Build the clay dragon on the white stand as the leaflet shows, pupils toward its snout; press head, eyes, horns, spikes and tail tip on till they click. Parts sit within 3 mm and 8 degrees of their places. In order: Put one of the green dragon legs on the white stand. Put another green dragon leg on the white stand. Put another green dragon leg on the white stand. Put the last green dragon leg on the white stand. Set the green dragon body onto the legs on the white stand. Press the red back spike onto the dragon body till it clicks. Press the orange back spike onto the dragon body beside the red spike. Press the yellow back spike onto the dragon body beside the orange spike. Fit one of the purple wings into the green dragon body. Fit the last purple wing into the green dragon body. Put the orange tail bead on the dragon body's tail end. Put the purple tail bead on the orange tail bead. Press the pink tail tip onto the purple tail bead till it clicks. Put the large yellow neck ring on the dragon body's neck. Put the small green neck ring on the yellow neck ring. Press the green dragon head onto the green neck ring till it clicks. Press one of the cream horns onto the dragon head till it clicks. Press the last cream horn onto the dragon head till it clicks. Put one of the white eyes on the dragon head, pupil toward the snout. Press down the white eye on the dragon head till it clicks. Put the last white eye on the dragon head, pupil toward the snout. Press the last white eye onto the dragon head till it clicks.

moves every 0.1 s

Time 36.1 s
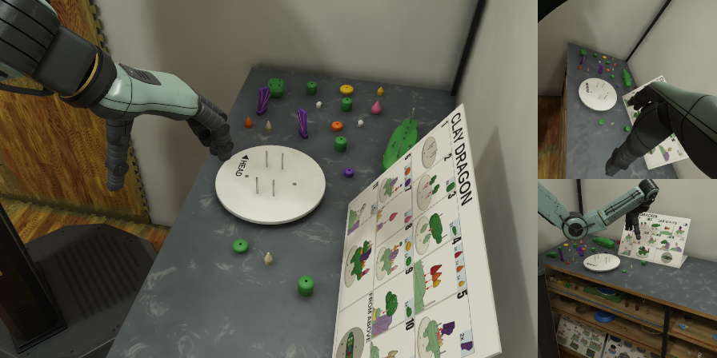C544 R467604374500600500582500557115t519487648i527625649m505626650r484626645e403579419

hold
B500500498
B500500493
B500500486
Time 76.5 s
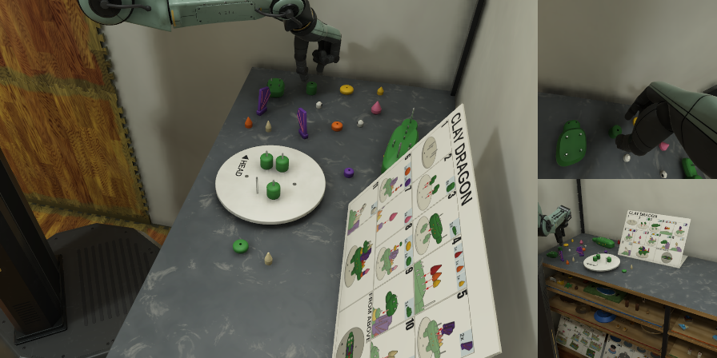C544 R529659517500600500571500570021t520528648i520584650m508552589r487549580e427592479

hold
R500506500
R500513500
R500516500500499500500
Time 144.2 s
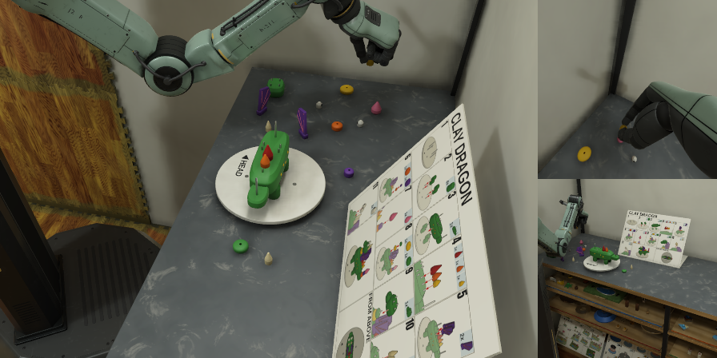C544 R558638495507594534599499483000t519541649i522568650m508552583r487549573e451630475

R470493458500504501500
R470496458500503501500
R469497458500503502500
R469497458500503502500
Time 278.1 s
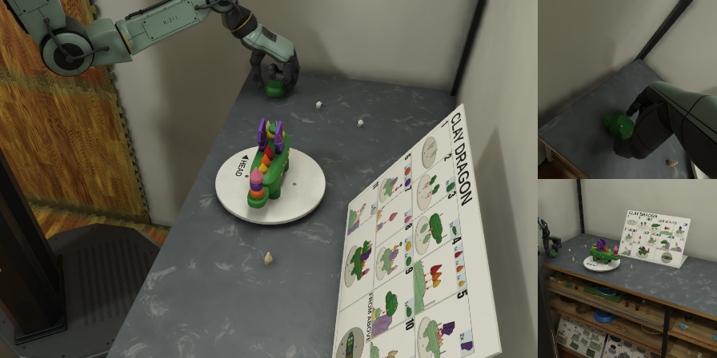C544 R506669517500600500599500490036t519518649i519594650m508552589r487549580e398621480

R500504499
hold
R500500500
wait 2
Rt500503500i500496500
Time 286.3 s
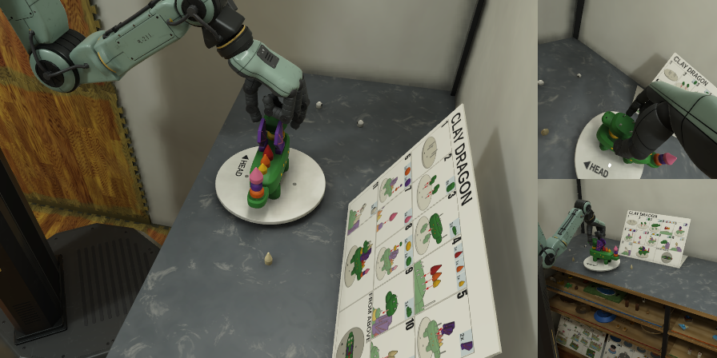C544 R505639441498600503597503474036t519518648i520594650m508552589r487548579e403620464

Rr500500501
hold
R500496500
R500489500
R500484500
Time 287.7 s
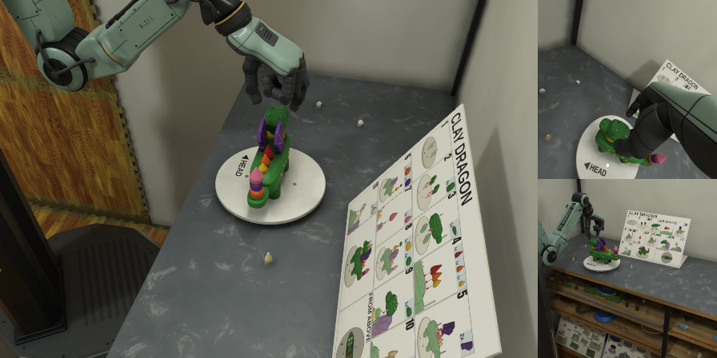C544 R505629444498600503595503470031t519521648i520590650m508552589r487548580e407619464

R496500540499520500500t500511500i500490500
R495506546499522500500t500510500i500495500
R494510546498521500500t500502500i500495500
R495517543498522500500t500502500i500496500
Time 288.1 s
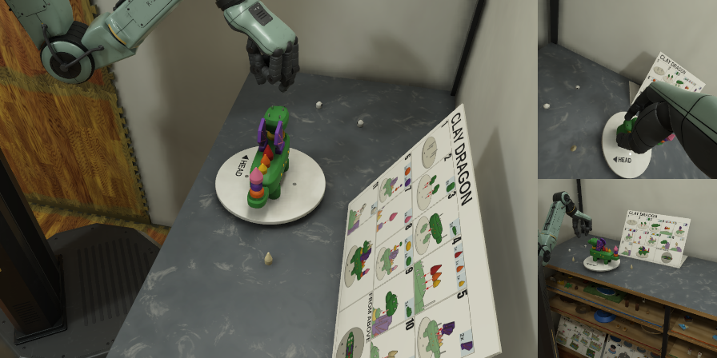C544 R503631463499600501581501442016t519532648i520582650m508552589r487548580e405620473

R496525538499522500500t500502499i500496499
R497534530499515500500t501513497i502487497m500500497r500500497
R498540522500507500500t500501500i500499500m500500501r500500501
R498543513501503500500t500502500i500498500m500500501r500500501
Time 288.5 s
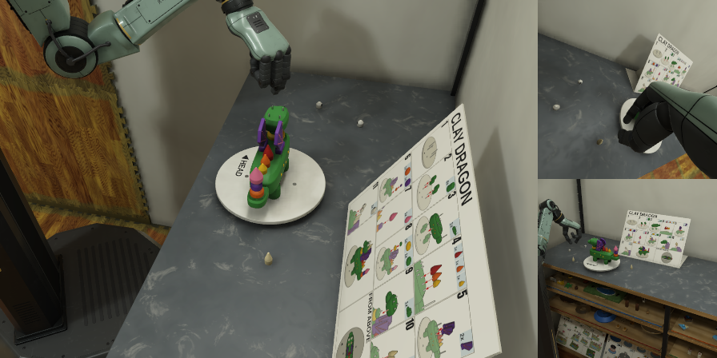C544 R502645477500600500566500424004t520539647i521572648m508552588r487548578e402620477

R498541507501502500500t499495502i499506502
R499533503t500497501
R500523502500501500500
R500512501i500501500
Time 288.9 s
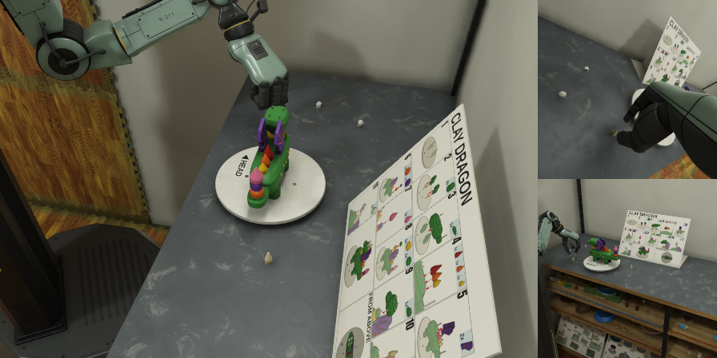C544 R502660479499600500563500423012t519534649i520578650m508552589r487548580e399621477

hold
hold
hold
R500506500
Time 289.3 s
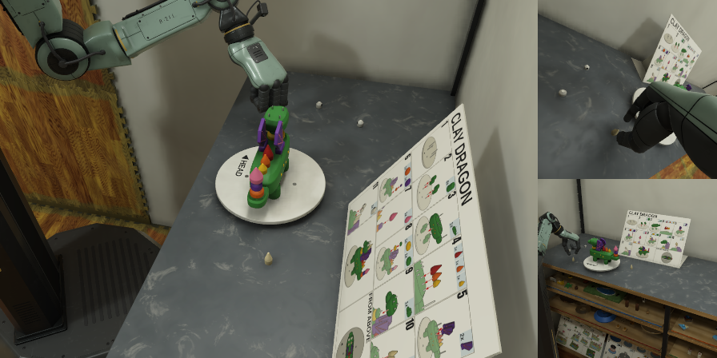C544 R501661479499600500563500423012t519534649i521578650m508552589r487548580e398621477

R500513500
R500516499
R500515499
R499513500
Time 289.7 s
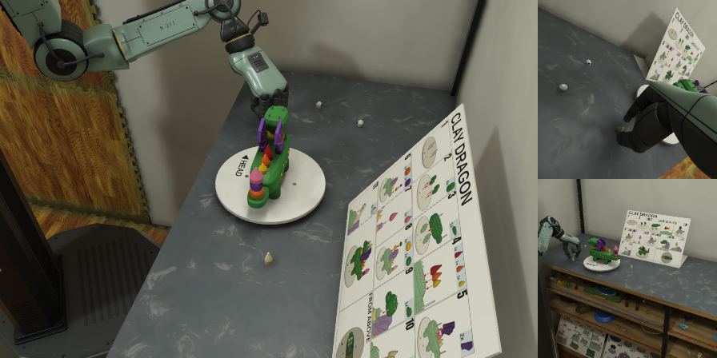C544 R502667479499600500563500423012t519534649i521578650m508552589r487548580e397622477

R500510500
R500507500
R500505500
R500502500500499499500
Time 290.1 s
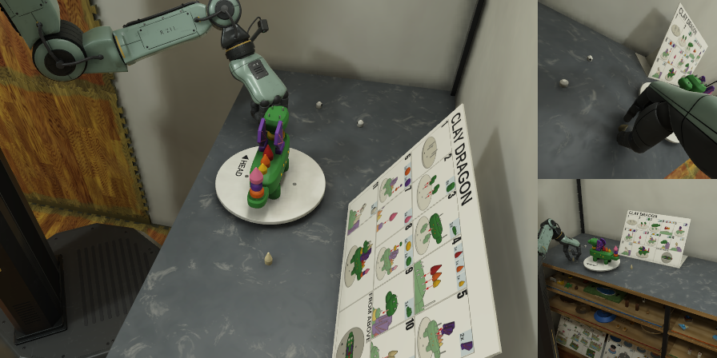C544 R502670479499600500563500423012t519534649i521578650m508552589r487548580e397622476

hold
hold
hold
Rt500502500i500498500
Rt500505500i500495500
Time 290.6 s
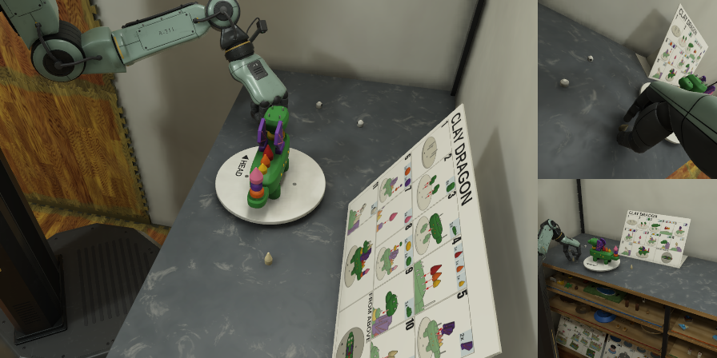C544 R502671479500600500564500423011t520534649i521578650m508552589r487548580e396622476

R499500501i501494500
Rt500504500i501494500
R500500500t500504500i501494500
Rt500504500i501495500
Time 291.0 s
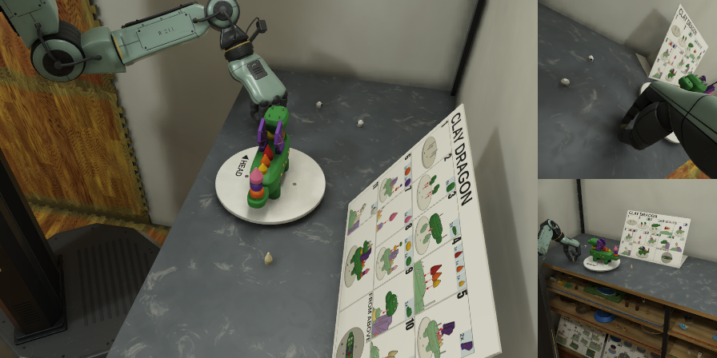C544 R501671479500600500564500423002t520540649i522570651m508552589r487548580e396622476

Rt500504500i501494500
Rt500503499i500496499
Rt501507498i501492497m500500497r500500497
Rt501512496i502488495m500499496r500500496
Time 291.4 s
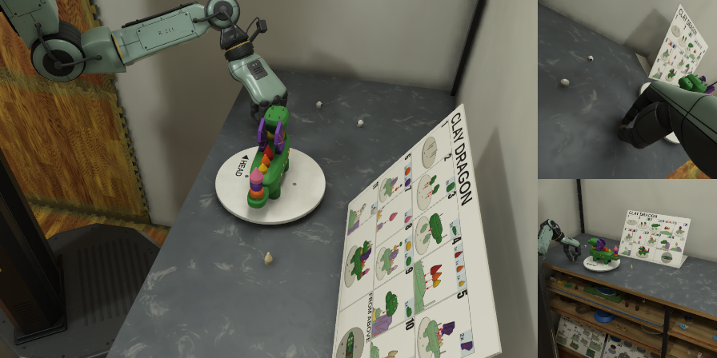C544 R501670479500600500564500423000t520541649i522568651m508552589r487548579e396622476

Rt501513496m500500496
Rt501514496i502487496m500500496r500500497
Rm500500496r500500497
Rm500500496r500500497
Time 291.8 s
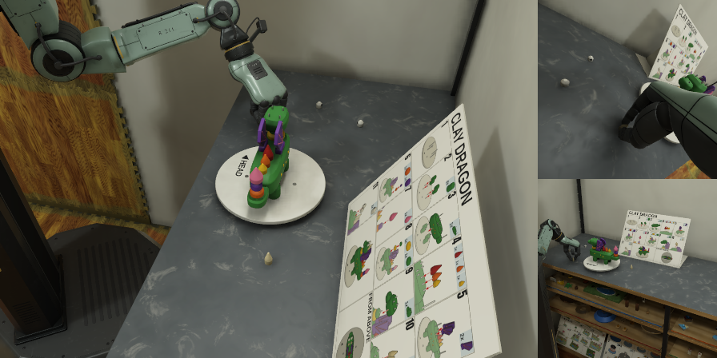C544 R501670479500600500564500423000t519542649i522568651m508552583r487548574e396622476

Ri502487495m500500496r500501497
Rt501511497i501489496m500500496r500501497
R500500500t501507498i501493498m500500497r500501497
R500497500t501506498i501494498m500501498
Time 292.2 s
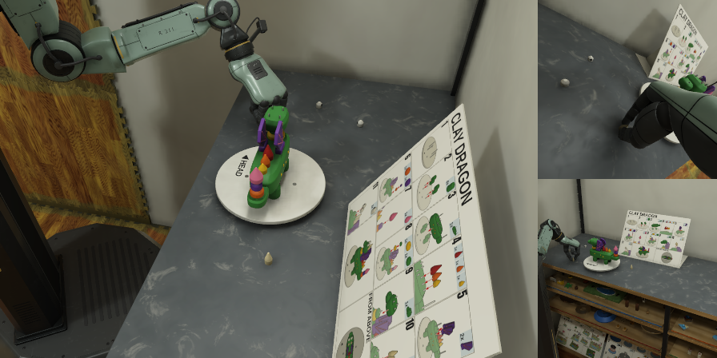C544 R501670479500600500564500423000t519542649i522568651m508552578r487550570e396622476

R500492500r500501499
R500481500m500501501
R500469500
R500458498500501500500t501507498
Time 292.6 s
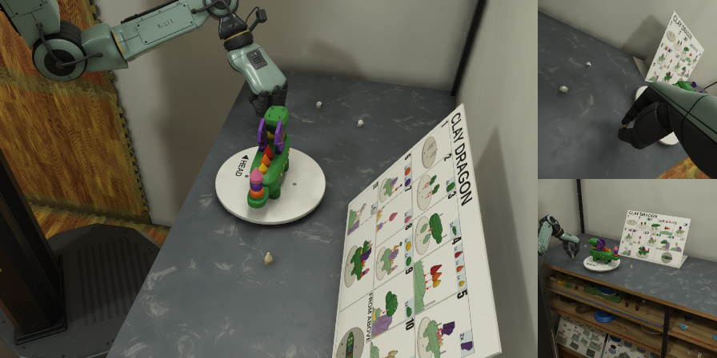C544 R501662479501600500564500423000t520541648i522568650m508553578r487550569e397622477

R500452496t501508498i501492498m500500499
R501449492t501510498i501491497r500501499
R501450486t502511497i502489496m500501498
R501455477500502501500t502512497i502488496r500501499
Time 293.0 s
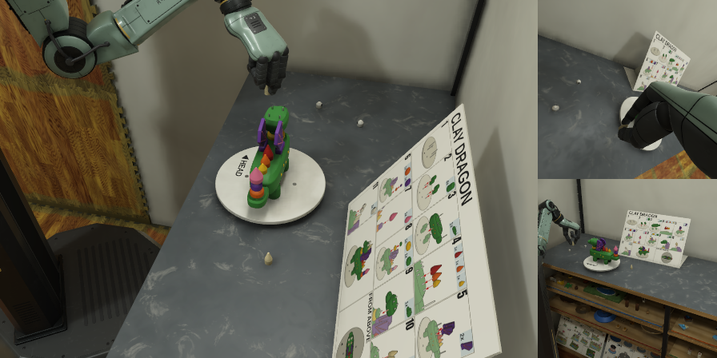C544 R501640475501600500563499423000t520542649i522567650m508554577r487551569e403620477

R501461468500503501500t502513496i502487496r500500499
R501472458500504501500
R501483451500504501500i502487495
R502491449500504500500
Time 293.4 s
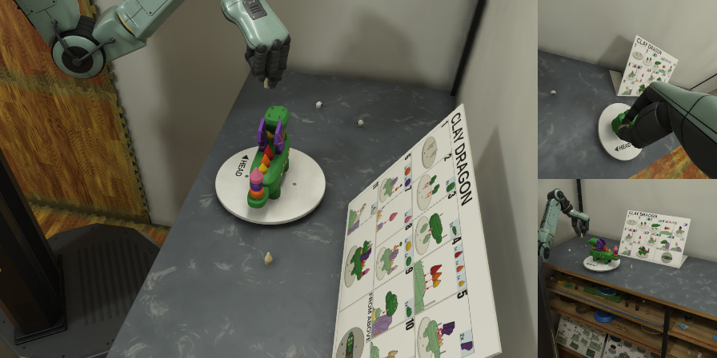C544 R501628458500600501559501420000t520542649i522567651m508554576r487551568e409619474

R502495451499505500500
R501501462499504500500
R500506475
R500506488
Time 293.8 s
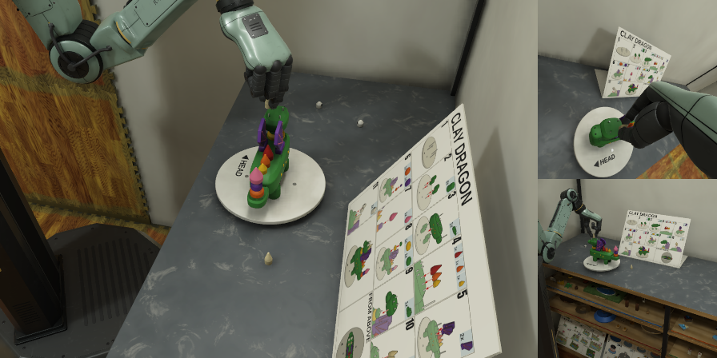C544 R502628440500600501555501417000t520542649i522567650m508554576r487551568e410618469

hold
hold
hold
R500501500499499500500
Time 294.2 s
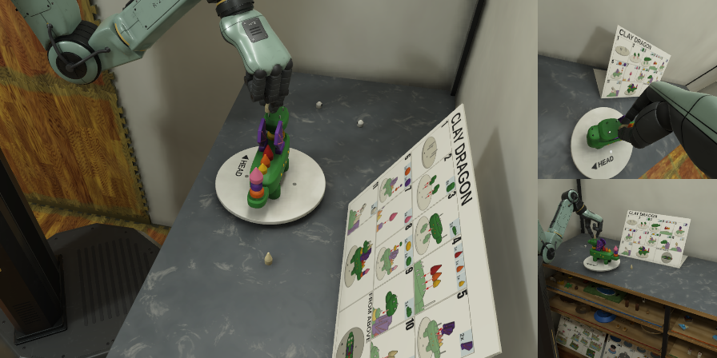C544 R502628440500600500555500417000t520542649i522567650m508554576r487551568e410618469

R501503500
R501504500
R500505500
R500505500
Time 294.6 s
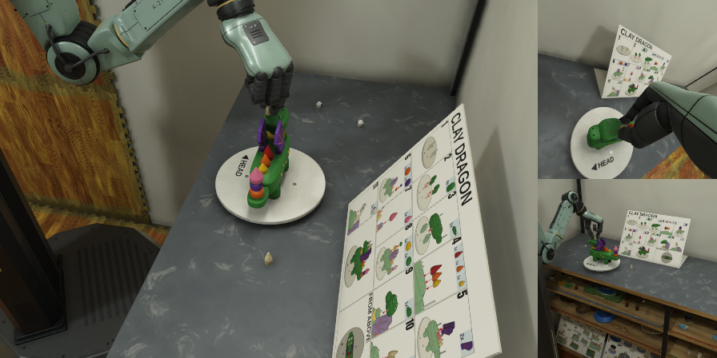C544 R502630440500600500556500417000t520542649i522567650m508554576r487551568e409619469

R500504500
hold
R500501500500499500500
R500500500
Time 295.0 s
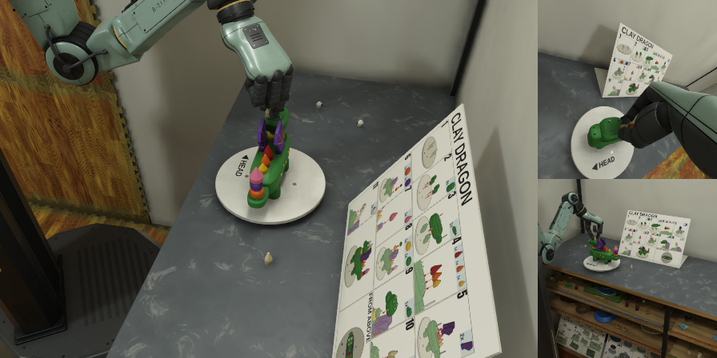C544 R502631440500600500556500417000t520542649i522567650m508554576r487551568e408619469

hold
hold
R500502500t501515495i502485495
R500504499t501516495i503484494
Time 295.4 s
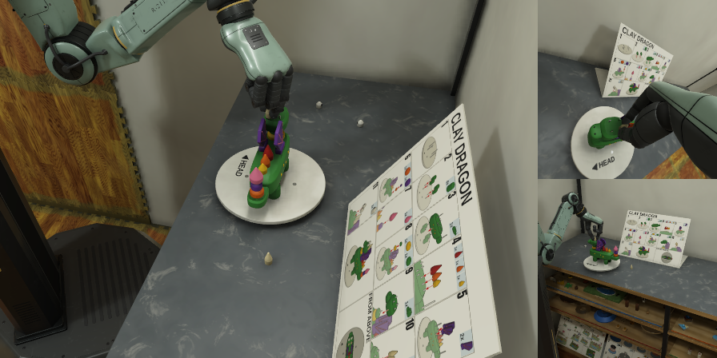C544 R502631440500600500557500418000t520542648i522568650m508554576r487551568e408619469

R500506499
R500507500i503483494
R500509500
R500510500t502516495
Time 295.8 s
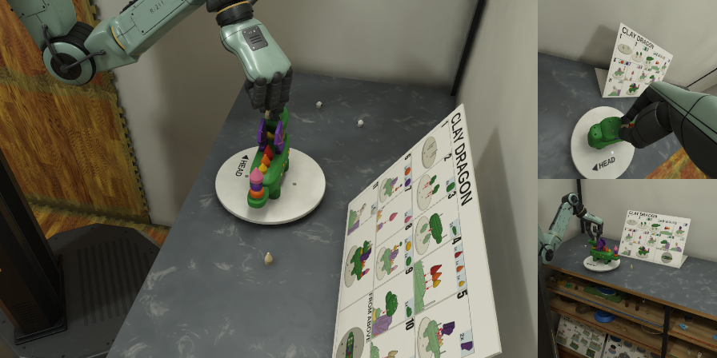C544 R502632439501600500557499418000t519542648i522567650m508554576r487551568e408619469

hold
hold
R500507500
R500504500
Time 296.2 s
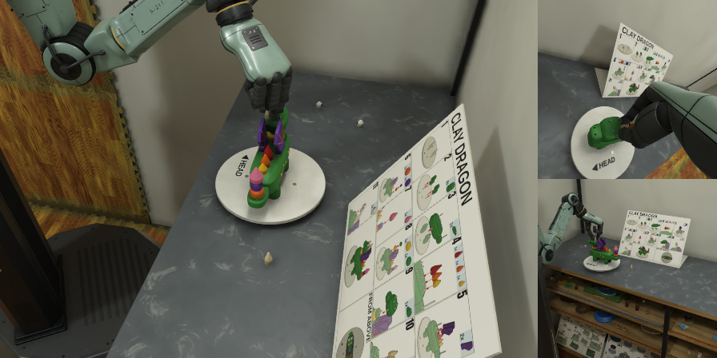C544 R502632439501600500557499418000t519542648i522567650m508554576r487551568e408619469

R500502500
R500500500
R500500500
hold
hold
